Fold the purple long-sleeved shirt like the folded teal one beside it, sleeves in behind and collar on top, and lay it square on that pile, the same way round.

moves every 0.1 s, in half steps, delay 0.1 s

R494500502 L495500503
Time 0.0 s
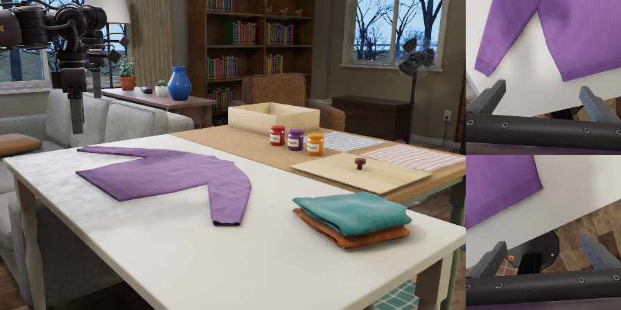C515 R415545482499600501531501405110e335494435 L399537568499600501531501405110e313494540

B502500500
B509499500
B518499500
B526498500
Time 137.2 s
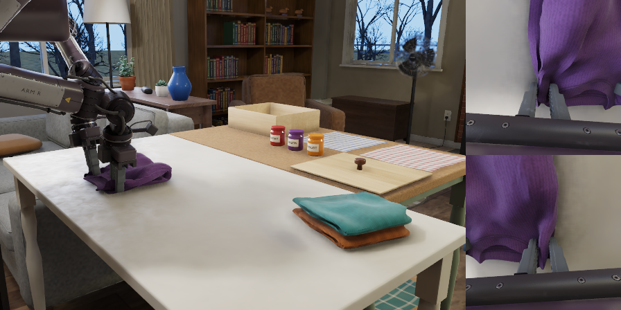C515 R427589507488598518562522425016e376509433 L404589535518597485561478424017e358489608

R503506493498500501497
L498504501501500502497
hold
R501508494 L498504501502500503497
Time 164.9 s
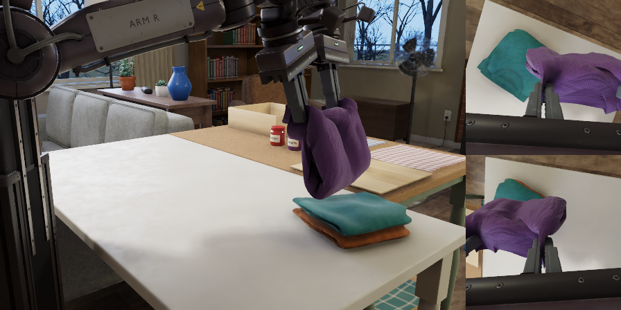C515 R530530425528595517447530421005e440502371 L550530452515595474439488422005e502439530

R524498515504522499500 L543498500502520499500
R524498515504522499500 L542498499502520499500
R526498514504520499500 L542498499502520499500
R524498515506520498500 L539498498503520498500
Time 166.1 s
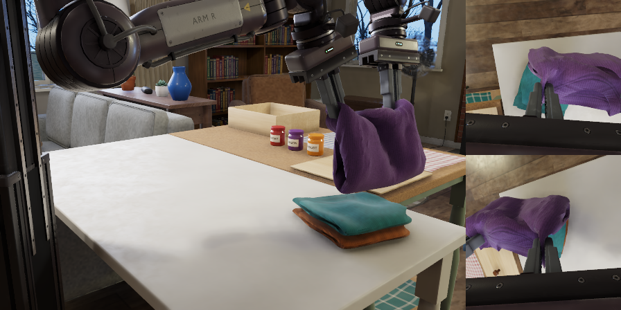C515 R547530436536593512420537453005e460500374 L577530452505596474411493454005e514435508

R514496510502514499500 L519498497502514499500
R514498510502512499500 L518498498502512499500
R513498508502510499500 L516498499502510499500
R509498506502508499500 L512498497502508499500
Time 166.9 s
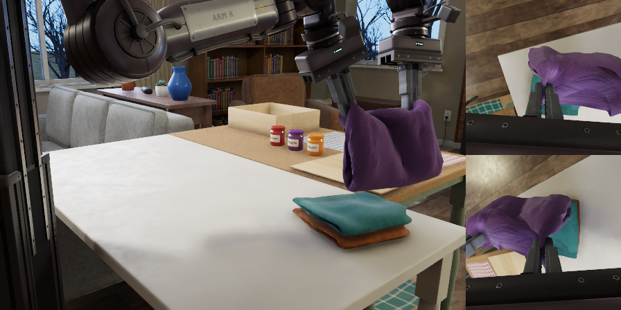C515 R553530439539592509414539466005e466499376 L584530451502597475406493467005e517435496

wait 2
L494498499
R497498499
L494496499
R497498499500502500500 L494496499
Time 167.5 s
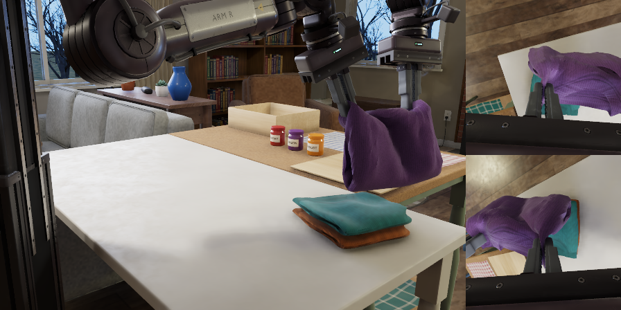C515 R552530439539592509415539466005e466499376 L584530451502597475406493467005e517435496

hold
hold
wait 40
R497500499 L494500499
R497512499e499514506 L494510499e501516490
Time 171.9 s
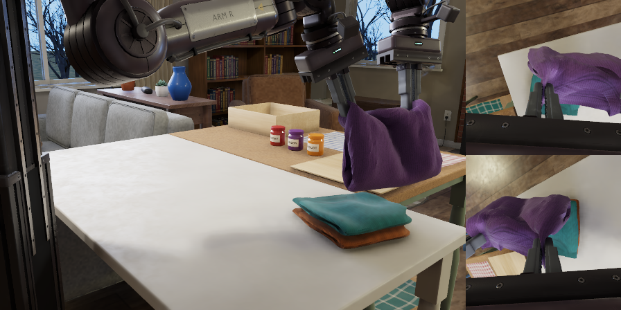C515 R552530439539592508414539466005e466499376 L584529451502597475406493467005e517435496

R497528499e499532506 L496528501e501534490
R499542498e499542506 L496542501e501546487
R499546498e497542507 L497546499e500548486
R497544499e497540507 L497544499e501548487
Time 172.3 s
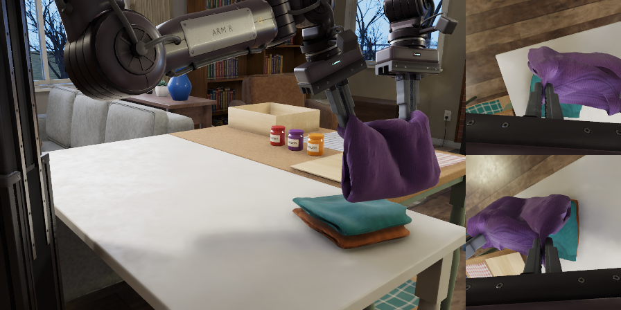C515 R552536439538592508414539466005e466504376 L584536451502597475406493467005e517441496

R497536499e499540506 L496536501e501542490
R497522499e505536504 L496520501e501532494
L496504501
hold
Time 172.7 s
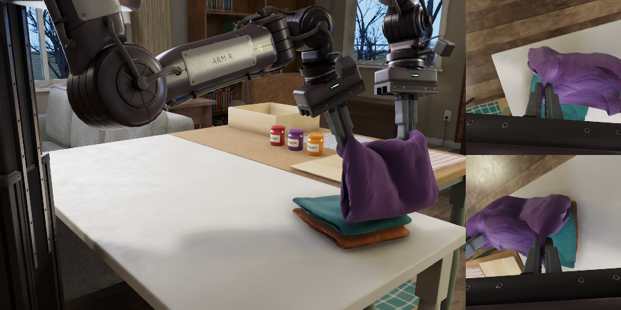C515 R553544439539592508414539466005e466513376 L584544451502597475406493467005e517449496

R496496498
hold
hold
hold
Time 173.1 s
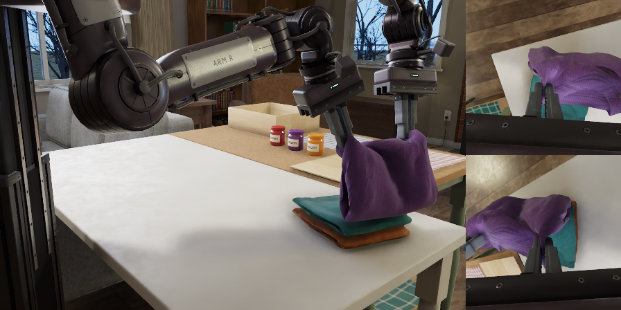C515 R552544439539592508414539466005e466513376 L584544451502597475406493467005e517449497

R497504499503500501500 L494506499
R493510500 L492514498
R489516502 L490516499
R492516503 L488516503
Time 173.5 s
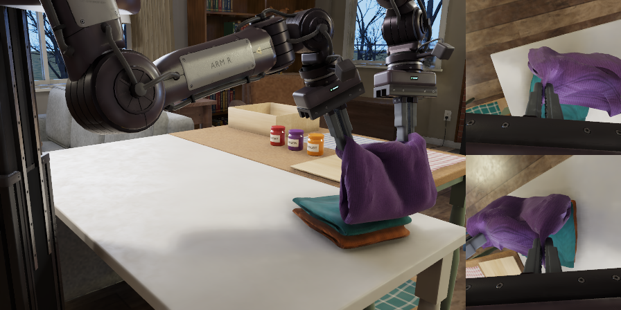C515 R552546440538592509414539467005e465514376 L583546451502597475406493467005e517450496

R490516507 L488516508
R489514512 L489514512
R489512519 L489512519
R489510524 L486512526
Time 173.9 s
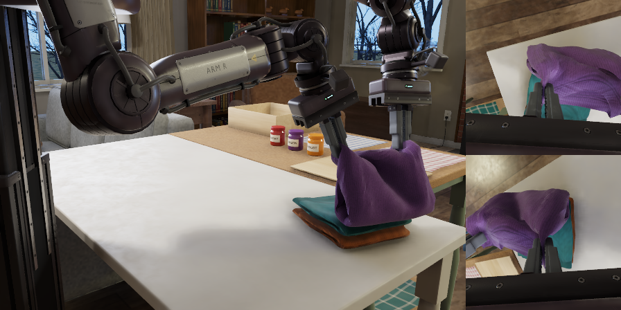C515 R550549441538592509414539467005e464514376 L582549453502597475406493467005e516452498

R489512527 L485512529
R489514527 L487514530
R487514528 L487516528
R488516525 L488518525
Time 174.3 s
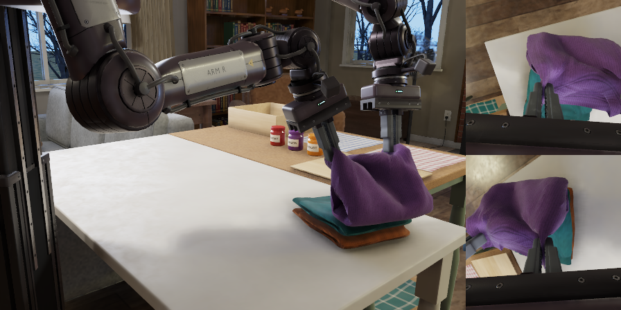C515 R548553447538592509414539467005e465514379 L579553459502597474406493467005e515453504

R489518524 L488518522
R489520524 L488518522
R488520522 L488520522
R489522519 L488522522
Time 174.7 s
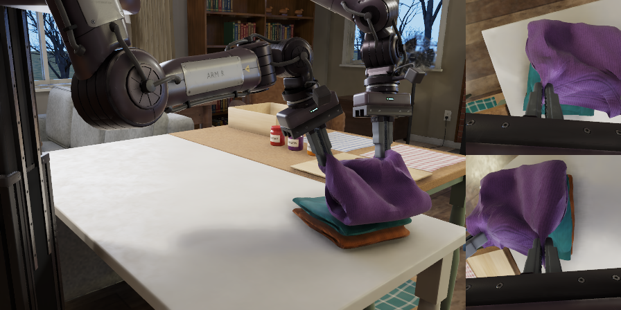C515 R546558454538592509414539467005e465513383 L577558465502597474406493467005e513456509

R490522518 L490520518
R492522517 L492520517
R493520514 L491520515
R493518512 L492520513
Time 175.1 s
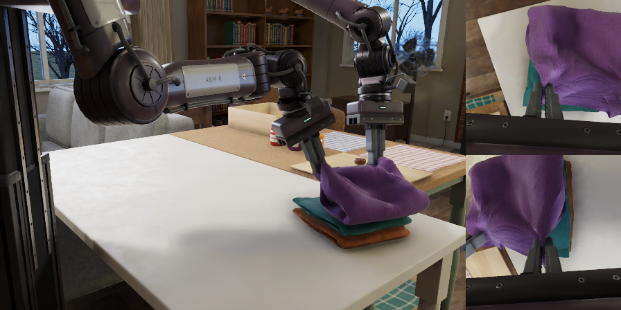C515 R545562458538592509414539467005e465513385 L576562469502597474406493467005e512458510

R492516510 L492518510
R493516507e505498504 L493516507
R494514506e507498500 L494512506
R498512504e507498503 L496510505
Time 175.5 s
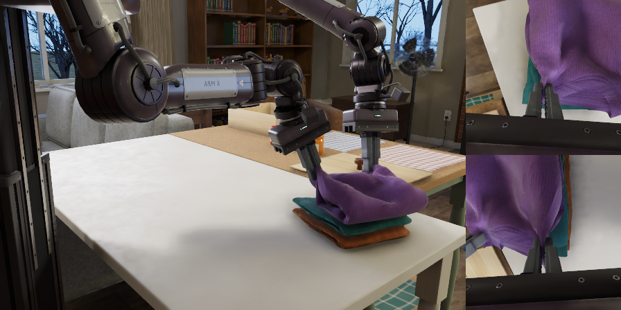C515 R543567461538592509414539467005e465513386 L575567472502597474406493467005e511461510

hold
L494500499
hold
R496498498
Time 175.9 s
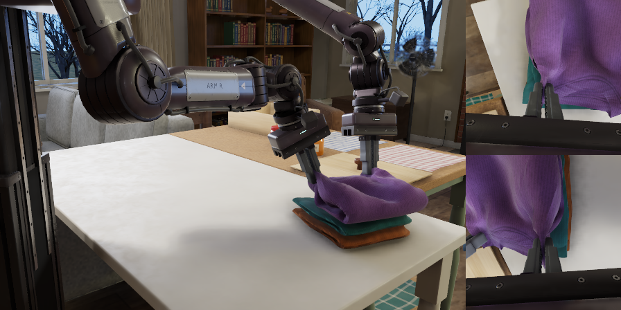C515 R543568461538592509414539467005e466513386 L575568473502597475406493467005e511461510

hold
hold
R498498497 L498498497
hold
R498498497
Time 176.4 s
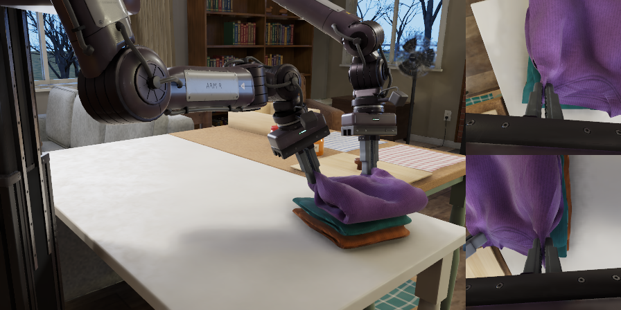C515 R543568461538592509414539467005e466513386 L575568473502597474406493467005e511461510

hold
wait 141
R497502499 L497500499503500501500
R498508501500500500500 L498506504
R497512502 L498510504
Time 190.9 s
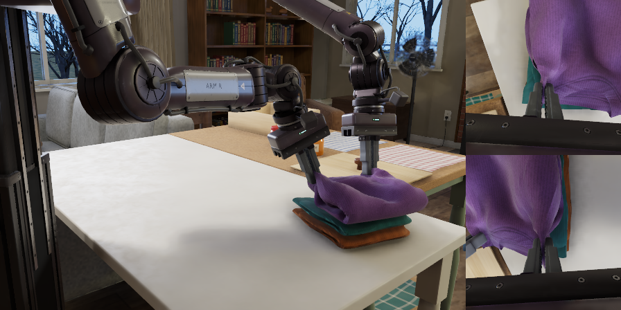C515 R543569461538592509414539466005e466513387 L575569473502597475406493467005e511462509

R495514503 L496514505
R493516504e507496500 L498516504
R494518502e511496498 L498516504
R496518501e507498503 L498516504
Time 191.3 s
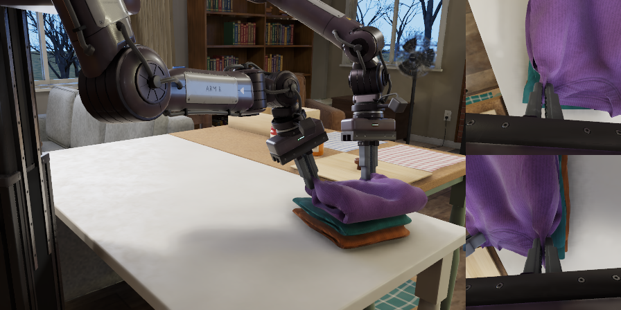C515 R543572463538592509414539466005e466512387 L575572474501597475406493467005e511463508

R494518502e503498505 L498518504
R494518502e505498504 L498516504
R496516501e507498503 L498516504
R496514501e507498503 L498514504
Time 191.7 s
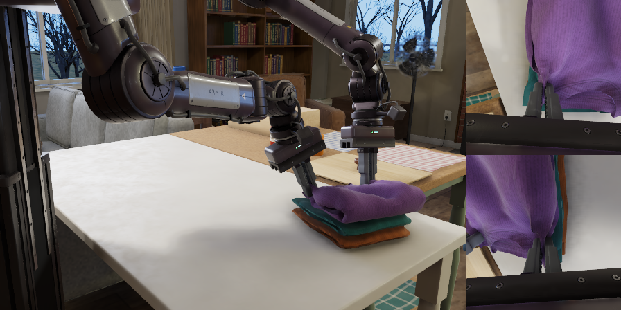C515 R542576463538592509414539466005e467512387 L575576475501597475406493467005e511466505

R494510499e507498503 L498508501
R496506498 L498504501
hold
hold
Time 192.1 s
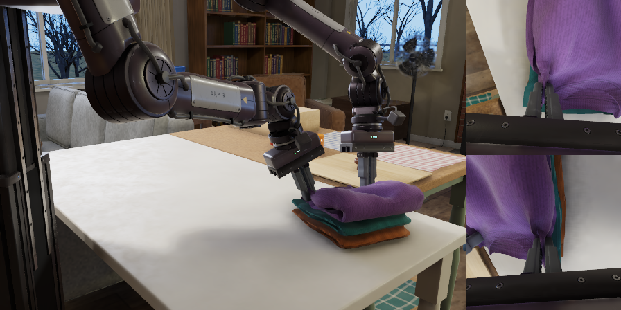C515 R542579463539592509414539466005e468512386 L575579476501597475406493467005e511468502

hold
hold
hold
hold
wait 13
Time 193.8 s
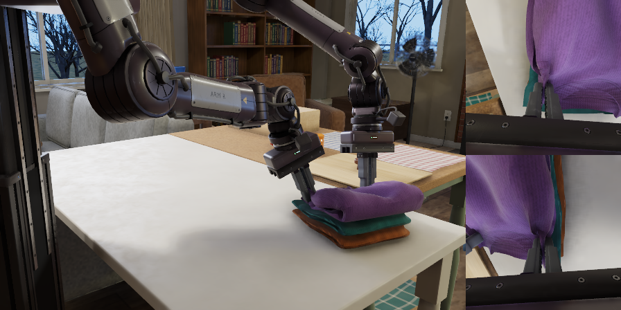C515 R542579463538592509414539466005e468512386 L575579476501597475406493467005e511468502

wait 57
R498498497500500500527 L496498498502500499527
hold
hold
hold
hold
